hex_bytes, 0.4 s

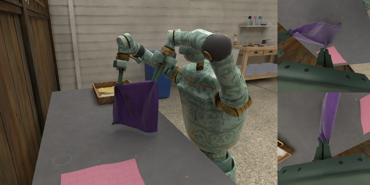R -101 295 998, -16 99 -6, 0 -7 -100, 2. L 78 251 917, -43 89 -15, 77 27 -58, 2. Base. Camera 563, 0 33 94, 100 0 0

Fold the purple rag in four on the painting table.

8227E28717FB802813F888277F781580A80781AF93800800800
